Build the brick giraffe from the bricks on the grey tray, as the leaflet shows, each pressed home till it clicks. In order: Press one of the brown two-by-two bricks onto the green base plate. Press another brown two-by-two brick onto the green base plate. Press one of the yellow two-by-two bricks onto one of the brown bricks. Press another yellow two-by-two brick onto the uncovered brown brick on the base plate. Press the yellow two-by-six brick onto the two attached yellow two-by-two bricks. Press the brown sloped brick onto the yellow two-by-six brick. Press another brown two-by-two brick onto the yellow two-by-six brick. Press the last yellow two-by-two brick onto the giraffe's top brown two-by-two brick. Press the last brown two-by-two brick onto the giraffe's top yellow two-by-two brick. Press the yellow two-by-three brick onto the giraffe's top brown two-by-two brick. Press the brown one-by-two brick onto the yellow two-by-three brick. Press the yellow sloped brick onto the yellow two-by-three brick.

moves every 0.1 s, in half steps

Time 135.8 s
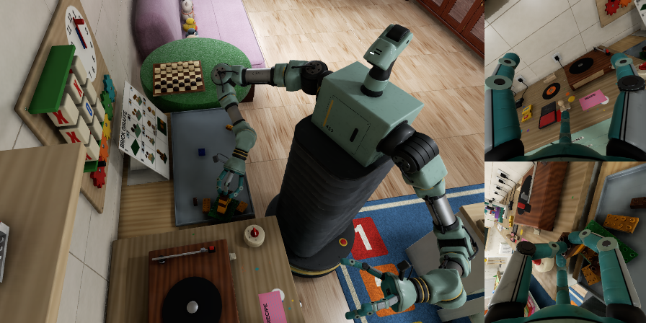C554 R491752392466553422512584552015t500495638i520503644m479503644e491692498 L578703290400507495495497600142t500582647i571459647m429459647e687732335

R505484504t500501500i468494481
R506480505m532495482
R507476507t500501500i470495483m530496484
R509474509t500500501i470496484
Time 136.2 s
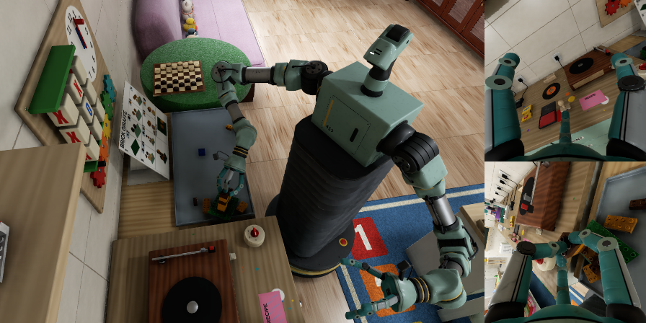C554 R491749393466553422512584552015t500495638i520503644m479504644e491690499 L578703290400507495495497600142t500582647i571459647m429459647e687732335

Rt500499501m529497485
Ri471497485
Rt500498501i472497485m528498486
Rt500497502i472498486m527498487
